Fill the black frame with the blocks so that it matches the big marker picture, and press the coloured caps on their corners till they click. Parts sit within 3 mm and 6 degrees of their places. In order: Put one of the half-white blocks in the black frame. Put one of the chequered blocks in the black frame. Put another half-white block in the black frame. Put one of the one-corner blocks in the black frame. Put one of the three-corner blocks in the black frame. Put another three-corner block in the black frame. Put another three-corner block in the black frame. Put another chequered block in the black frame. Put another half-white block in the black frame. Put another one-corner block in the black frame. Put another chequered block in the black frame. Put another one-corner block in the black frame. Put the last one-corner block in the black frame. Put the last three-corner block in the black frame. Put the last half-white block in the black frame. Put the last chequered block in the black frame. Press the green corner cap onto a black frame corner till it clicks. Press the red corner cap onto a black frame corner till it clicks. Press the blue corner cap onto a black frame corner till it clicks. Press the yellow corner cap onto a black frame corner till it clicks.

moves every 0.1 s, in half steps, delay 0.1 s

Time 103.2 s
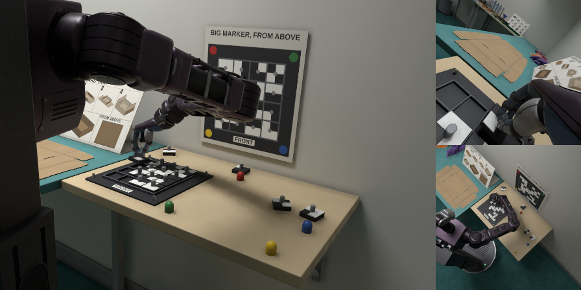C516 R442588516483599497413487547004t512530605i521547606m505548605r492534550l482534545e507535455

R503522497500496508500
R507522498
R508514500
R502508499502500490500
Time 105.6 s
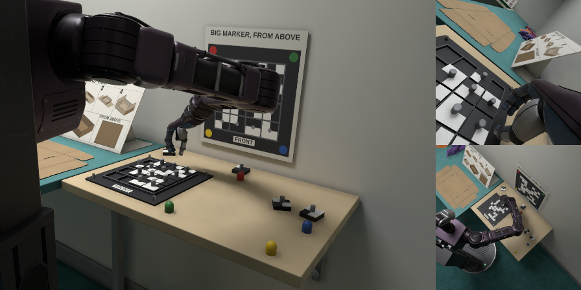C516 R472585518498600501424498565023t512521605i520557606m505557605r492534554l482533548e517527445

R615500510500528498500r500500501
R617500511499528498500e511492482
R614500512499526498500e506490493
R613500512499526498500
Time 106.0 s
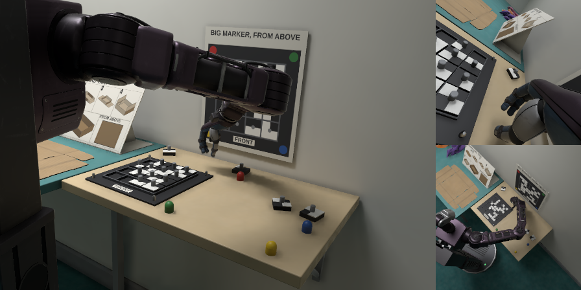C516 R496585521498600500439499579023t512521605i520557606m505557605r492534555l482533550e520527440

R605506510499526498500
R573516506500520498500
R540524504501512496500
R512516501501506496500
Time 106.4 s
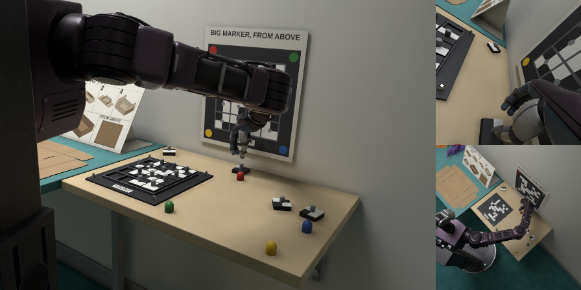C516 R517587523499600500453500588023t512521605i520557606m505557605r492534555l482533550e520527440

R502506500
hold
hold
hold
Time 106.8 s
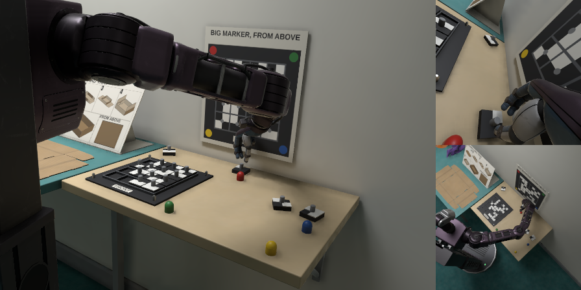C516 R519589523500600500456500590023t512521605i520557606m505557605r492534555l482533550e519528441

hold
R496498499
R496496499
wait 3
R496510499t500501500i500499500m500499500
R497522497t500502500
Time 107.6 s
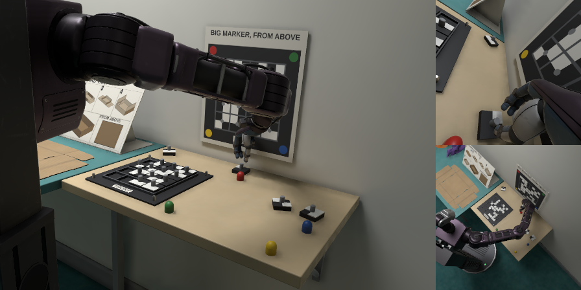C516 R519589523500600500456500590023t512521605i520557606m505557605r492534555l482533550e519528441

R497526497t501507498i500497499m500497499r500500499
R498522500500500500500t500502500i500499500m500499500r500499500
R498514500t500505499i500497499m500498499
Rt500504499i500497499m500498499r500500498l500500498
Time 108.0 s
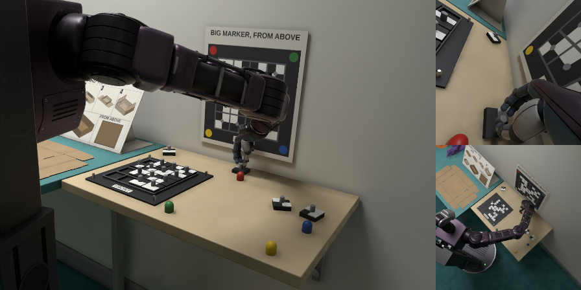C516 R519594523500600500456500590017t513525604i520555605m505555605r492534555l482533550e518531441

Rt500499500i500501500m500501500r500500501l500500501
Rt500502501i500497501m500497501r500500501l500500501
hold
Rt500503500i500495500m500496500
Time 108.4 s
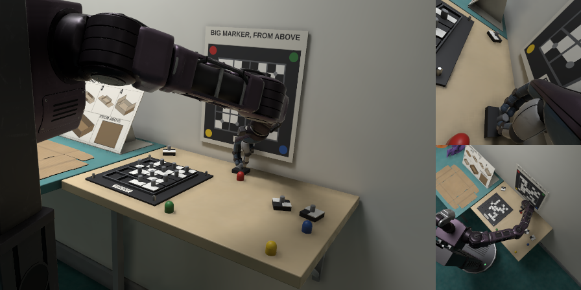C516 R519595523500600500456500590015t513526604i520554605m505555605r492534555l482532550e518531442

Rt500505500i500494500m500495500
Rt500505500i500494500m500495500
Rt500503500i500494500m500495500
Rt500503499i499497499m500499499
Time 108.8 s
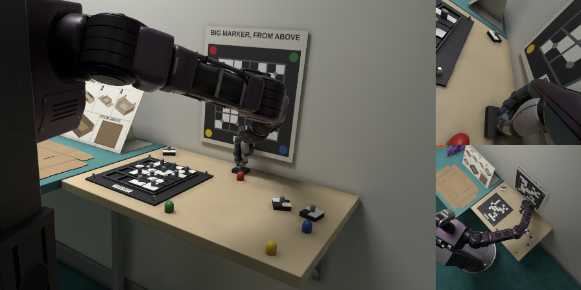C516 R519595523500600500456500590006t513530605i520548606m505549606r492534556l482532550e518531442

Rt501508497i499497498m500498498r500500498l500501498
R498496500l501500498
R496480499t501509498i499495499m500496499r500500497
R489462495i499494499l500500498
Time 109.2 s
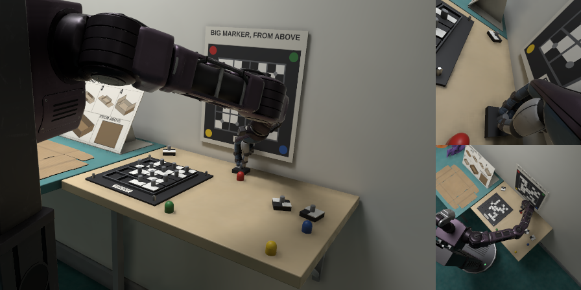C516 R519595523500600500456500590005t513531605i520548606m505549605r492534554l482533549e518531442

R465446485498500500500
R438442474494502499500r500500498l500500498
R416452465494502499500e524458471
R403470459494502499500
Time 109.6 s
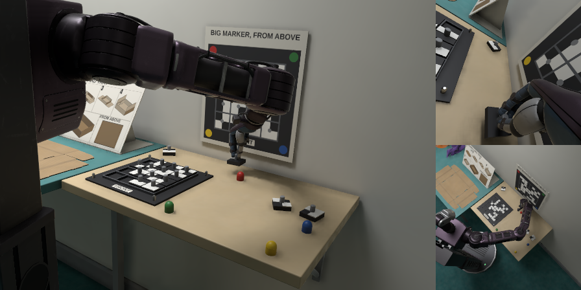C516 R513585521501600498456502590004t513531605i521546606m505549606r492533552l482533547e522525437

R397486458494500500500
R395494457494500500500r500501499l500501499
R395498457494502500500
R397498458494502500500
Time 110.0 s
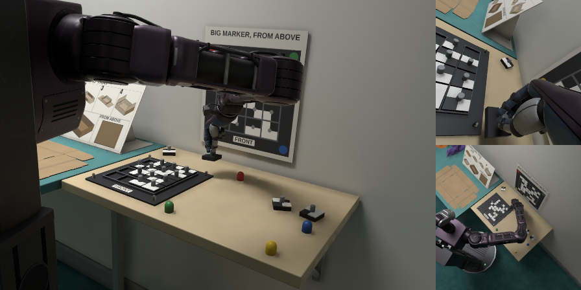C516 R493581512502600494457506590004t513531605i521546606m505549606r492534551l482533546e524521433

R397500458494502500500
R397500458494500500500r499501499
R395498457494502499500
R397498458494502499500
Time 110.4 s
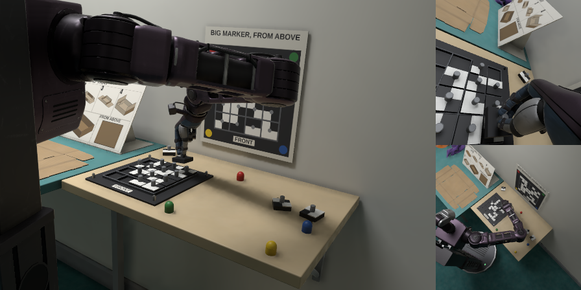C516 R472581503502600491458510590004t513531605i521546606m505549606r492534550l482534545e523522436

R397500460494502499500e471514548
R399502460494500500500e466516551
R403510461494500500500e460526552
R416522465494502500500e457532547
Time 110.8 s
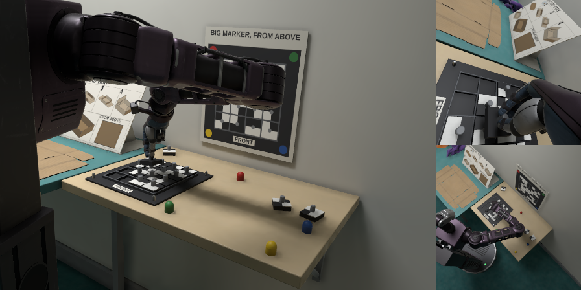C516 R451581495503599487459513590004t513531605i521546606m505549606r491535550l482534545e517525446

R442528475
R472530487498500500500
R491518496
hold
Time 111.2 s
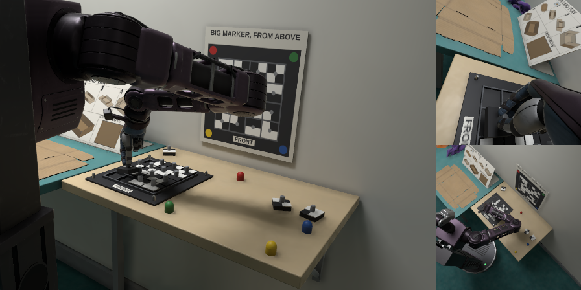C516 R439587490503599484460516590004t513531605i521546606m505549606r491535550l482534545e511531452

R498500500
hold
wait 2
Rt502508497
R500500500
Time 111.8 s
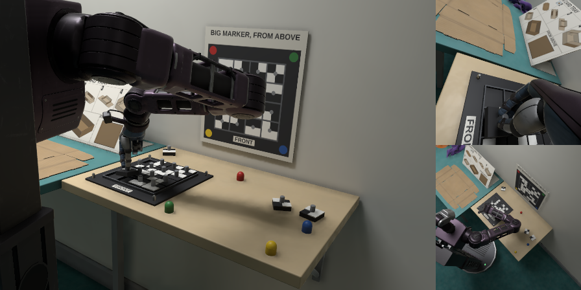C516 R439588489503599484460516590004t513531605i521546606m505549606r491535550l482534545e510532452

hold
hold
hold
R496512501499502498500
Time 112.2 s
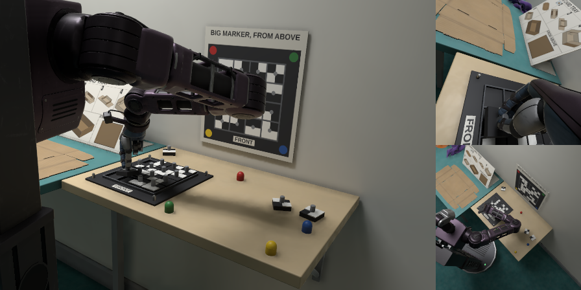C516 R439588490503599484460516590004t513531605i521546606m505549606r491535550l482534545e511532452

R495524505499502496500
R494524509499502496500
R495514511500500498500
R497508503510500502500
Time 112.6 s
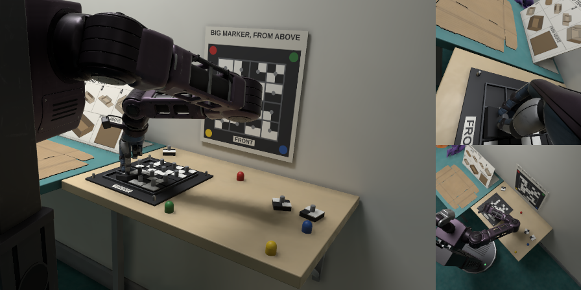C516 R438592491505598483461518590004t513531605i521546606m505548606r491535550l482534545e509534453

R499506496518500502500
R502508492522500503500
R502510492522500503500
R500508494516500504500
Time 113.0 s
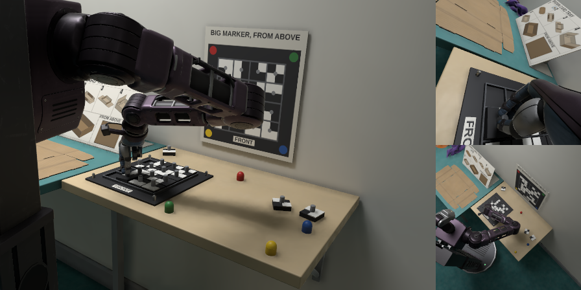C516 R439593490503600495460506592004t513529605i520545606m505547605r491535550l482534545e510537450

hold
R498502500
hold
hold
R497498497
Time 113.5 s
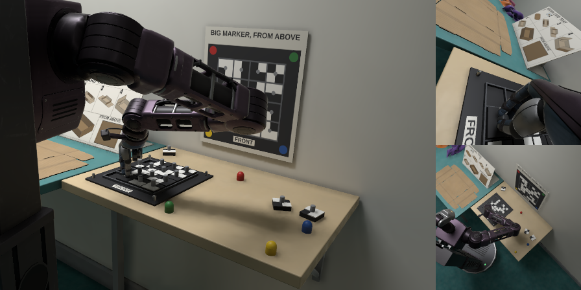C516 R439593490502600500460501592004t513529605i520545606m505547605r491535550l482534545e511539447

R494494492
R493496494
R495502497
R498506500
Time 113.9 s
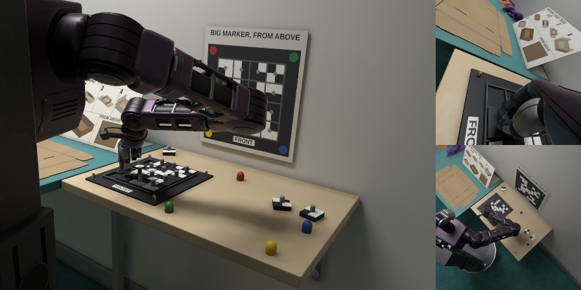C516 R438593489502600500460501592004t513530605i521545606m505548606r491535550l482534545e511539447

R500506502
R500504502
hold
hold
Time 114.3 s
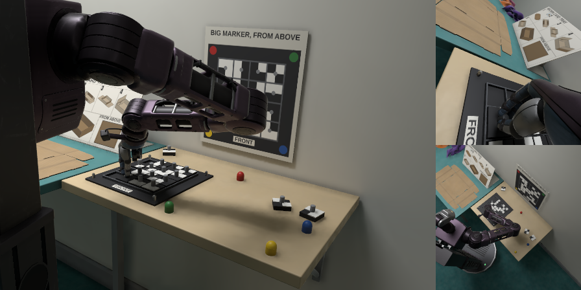C516 R438593490502600500460501592004t513530605i520545606m505548605r491535550l482534545e511539447

R497498497
R493496494
R493498494
R495502495
R496504499
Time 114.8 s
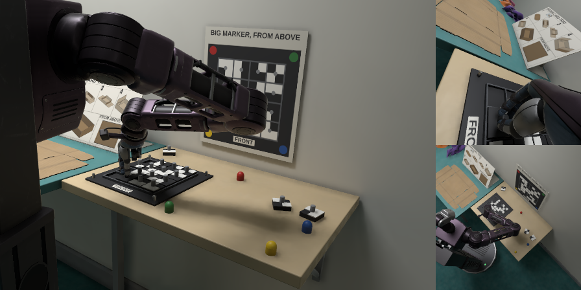C516 R438593489502600500461501592004t513530605i520545606m505548606r491535550l482534545e511539447

R500506502
hold
hold
hold
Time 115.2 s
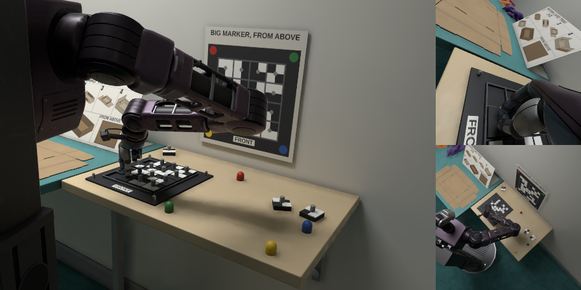C516 R438593489502600500460501592003t513530605i520545606m505548606r491535550l482534545e511539447

Rt501504499i499499499m500498499
Rt500501500i500500501m500499500
R498500500t500498500i500502500m500502500
R498496500t500496500i500504500m500505500
R503480497t500490499i500513499m500511499r500500501l500500501
R516462494i499513499r500500502l500500502
R549460484t500495500i500508500m500505500r500501503l500500503e542456463
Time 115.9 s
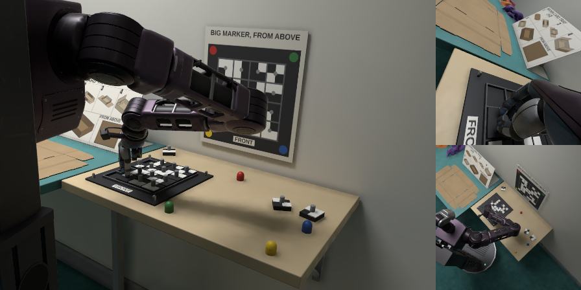C516 R439592489502600499460501592013t512526605i520550606m505553605r491535550l482534545e512539447

R583470473500502500500t500499500i500502500e561444429
R605482469t500501500i500499500m500499500r500500502e565448399
R610492466m500499500l500500501e555450388
R612498466
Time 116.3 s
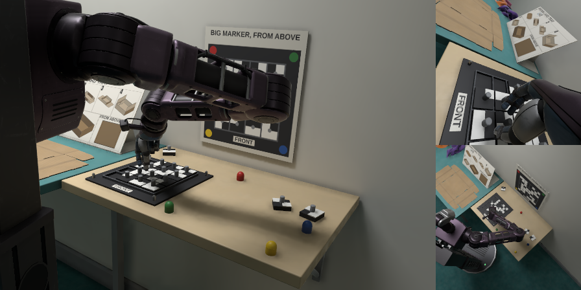C516 R454586485501600500461501592024t512521604i520558606m505558605r491536553l482534548e522529434

R612500466r500500501l500500501
R612500466
R610500466500502500500r500499501
R609500468
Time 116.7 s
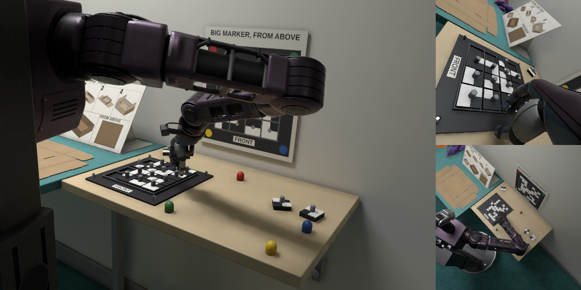C516 R477585478501600500461501592024t512521604i520557605m505558605r491535554l482534549e529519410

R609500468l501499500
R611498468r500499501
R612498466l501499501
R610500466
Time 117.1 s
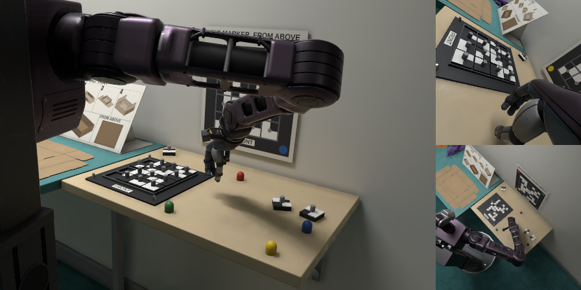C516 R500585471501600500462500593024t512521604i520557605m505557605r491534555l482533549e529513393

R609500468500502500500
R611500468
R609498468
R609498468
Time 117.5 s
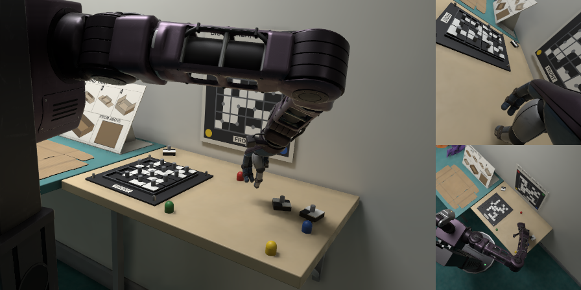C516 R524585464500600500463500593024t512521604i520557605m505557605r492534555l482533550e527510385

R607500467
R605504469
R598506471
R569514480
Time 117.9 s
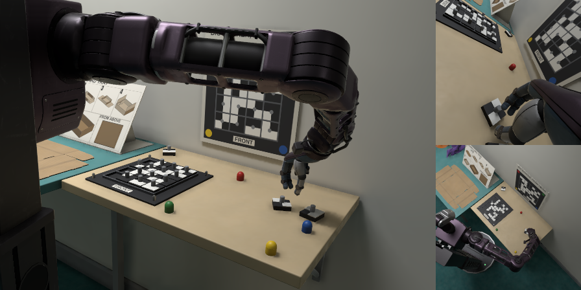C516 R547586457500600500463500593024t512521604i520557605m505557605r492534555l482533550e528510386

R538522489498502500500
R513518497
hold
R498500500500500498500
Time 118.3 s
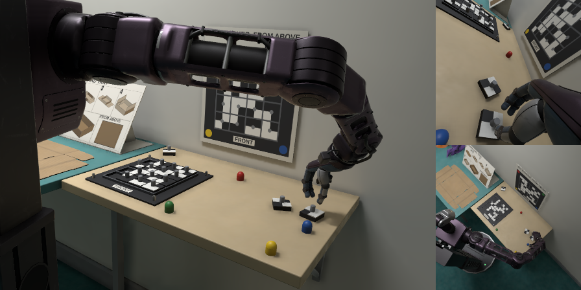C516 R557589454500600500464500593024t512521604i520557605m505557605r492534555l482533550e529512391

hold
hold
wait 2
R496498501
R495498503
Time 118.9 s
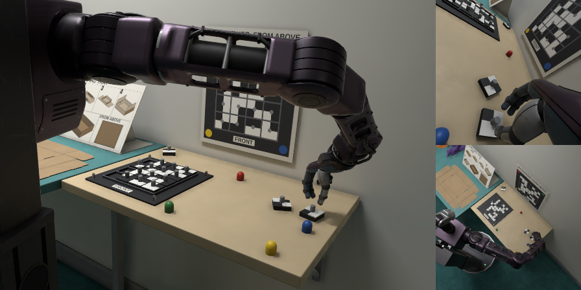C516 R557589454501600500464500593024t512521604i520557605m505557605r492534555l482533550e529512391

hold
hold
hold
R498512501t501503500i500498500m500499500
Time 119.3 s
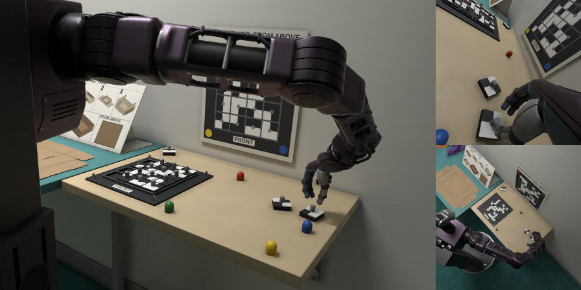C516 R557589454501600500464500593024t512521604i520557605m505557605r492534555l482533550e529512391

R498524501t501505499i500497499m500498499r500500498l500500498
R498528501t500501500i500499500m500499500r500501500l500501500
R498522501t500505499i500498499m500497499r500500499l500500499
R496514499t500499500i500501500m500500501r500500501l500500501
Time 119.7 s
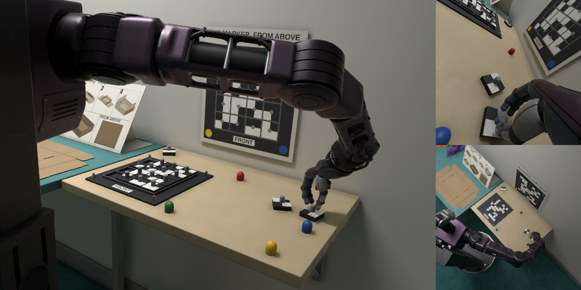C516 R557594454500600500464500593019t513524604i520555605m505556605r492534555l482533549e529514393

R498504500t500504500i500498500m500498500r500500499l500500499
Rt500503500r500500498l500500498
Rt500502501i500497501m500496500r500500501l500500501
Rt500502500i500496500m500496500
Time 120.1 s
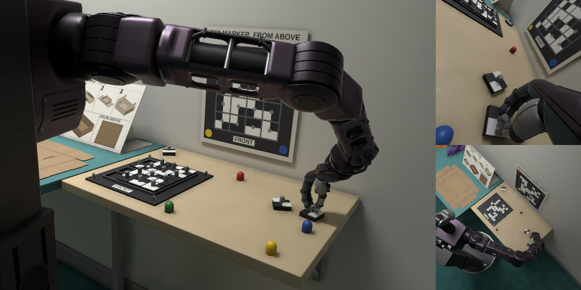C516 R557595454500600500464500593014t513528604i520554605m505554605r492534554l482533548e529514394

Rt500503500i500496500m500496500r500500502
Rt500504500i500494500m500495500
Rm500496500
Rt500498500i500495500
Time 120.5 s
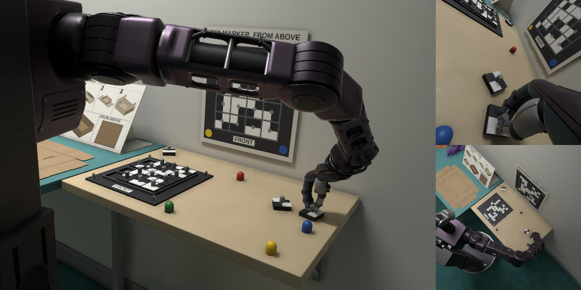C516 R557595454500600500464500593007t513530604i520549606m505549605r492534556l482533550e529514394

Rt500503499i499499499m500499499r500500499l500500499
Rt500507498i499498499m500499499r500500498l501500498
R498496500i499500499r500500497
R495478503t501506498i500498499l501500498
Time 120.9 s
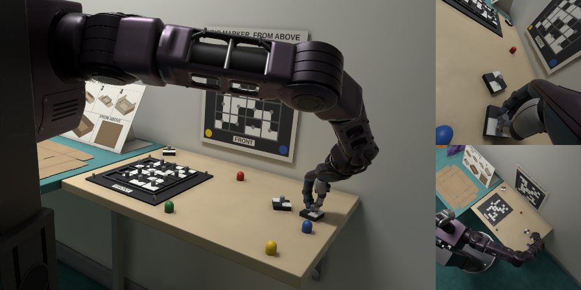C516 R557595454500600500464500593006t513530604i520548605m505549605r492534554l482533549e529514394

R488458507500498502500t501504499m500497499r500500498l500500498
R464444522r500501498
R436442540499496504500l500501499
R416454555501496504500
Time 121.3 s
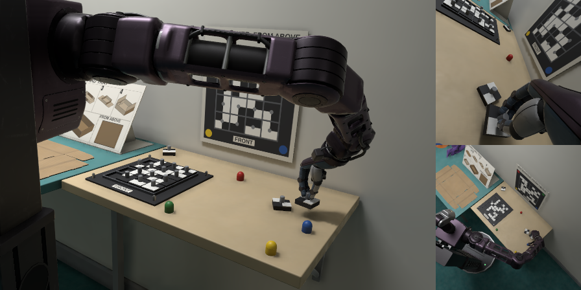C516 R552586457500600500463500593006t513530604i520548605m505549605r492534552l482533547e529512390

R408474562501496504500t500505498l500501499
R403488564501494504500t500506498i499497499r500500499
R401496566499494506500l500500499
R401498564499496506500r500500498
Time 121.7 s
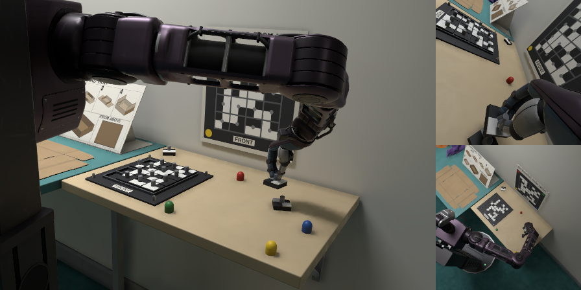C516 R533582469497600500459499591005t513530604i520548605m505549605r492535551l482534546e529511391

R401498566501496504500l500500499
R401498564501496504500e507508555
R401498564501496504500e505506563
R401498564501496504500e501506570
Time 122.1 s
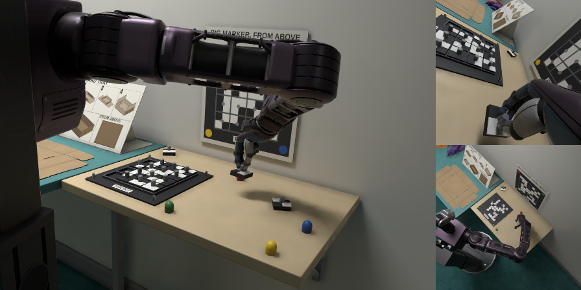C516 R514581483494600499457498590005t513530604i520548605m505549605r492535549l482534545e530514400

R401500564501494504500e498506576
R401498564499494504500
R401498564499496504500
R404500562499496504500
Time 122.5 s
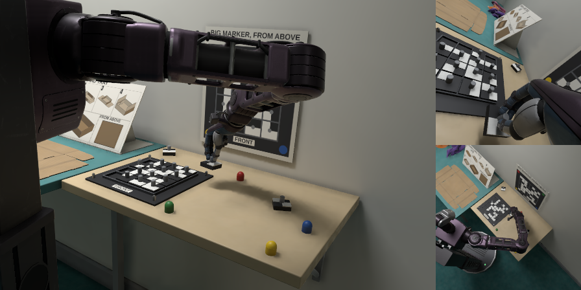C516 R493581496491600498453497588005t513530604i520548605m505549605r492535549l482534545e529515416

R402500562501496504500
R401498564501496504500
R402498562501496504500e464504588
R402498562501496504500
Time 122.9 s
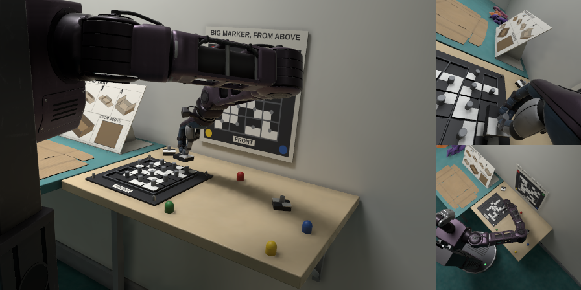C516 R474582509488599498451496587005t513530604i520548605m505549605r492535549l482534545e524517434

R404500561501496504500
R407508559501496504500
R417520553499496504500
R443528537500496502500
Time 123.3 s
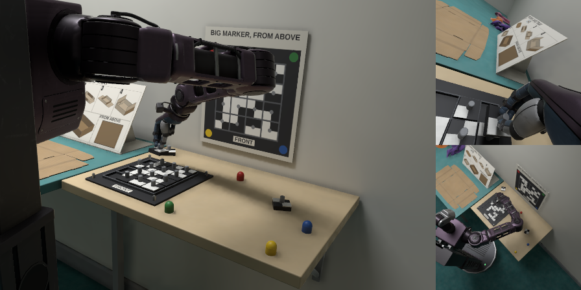C516 R454583522485599497448495585005t513530604i520548605m505549605r492535549l482534545e514519452

R471528517
R491520504502500500500
hold
hold
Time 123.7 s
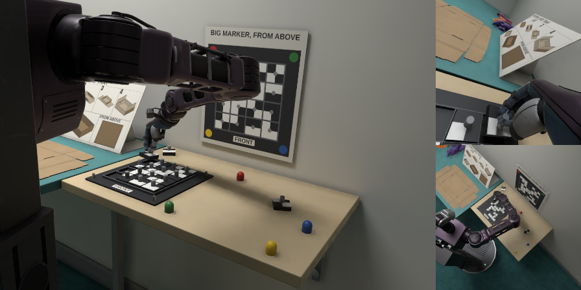C516 R448588526484599496447495585005t513530604i520548605m505549605r492535549l482534545e507523459

hold
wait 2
R501498496
hold
hold
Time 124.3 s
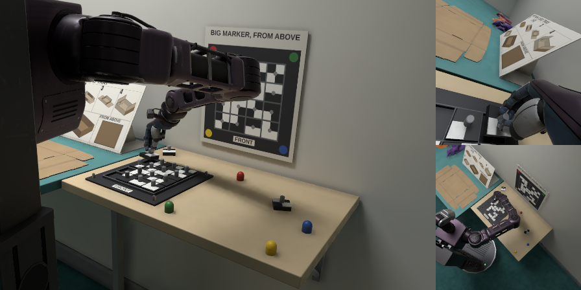C516 R449588526484599497447494585005t513530604i520548605m505549605r492535549l482534545e508523459

hold
R499512498504504501500t501505498m500496498r500501500
R499524496506508500500e501510494
R505522497
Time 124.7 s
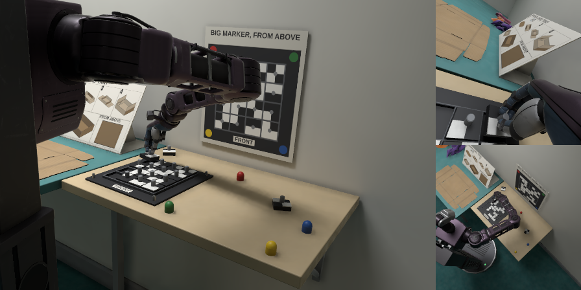C516 R449590525484599498449493586005t513530604i520548605m505549605r492535549l482534545e508524458

R508512500502502499500
R502510499502500490500
R495508497504500483500
R488506497506500477500
